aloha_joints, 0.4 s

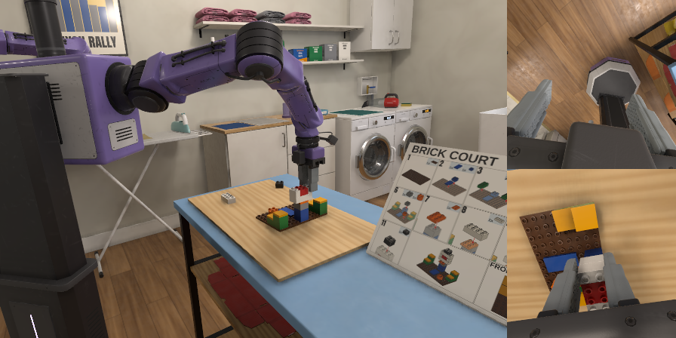R joints 48 111 101 104 78 70 16, 303 -593 120, 0 0 -100, -68 -73 0, 31. L joints 153 49 36 102 -23 -102 64, 478 292 387, 0 0 -100, 0 -100 0, 94. Torso joints 816. Camera -642 -679 444, 93 25 -27, 24 -97 -6
[2.666, 0.856, 0.631, 1.787, -0.405, -1.774, 1.124, 1.00, 0.845, 1.929, 1.765, 1.816, 1.365, 1.219, 0.286, 0.32, 0.816]

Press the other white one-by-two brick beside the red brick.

[2.666, 0.856, 0.631, 1.787, -0.405, -1.774, 1.124, 1.00, 0.846, 1.932, 1.768, 1.817, 1.365, 1.224, 0.283, 0.44, 0.817]
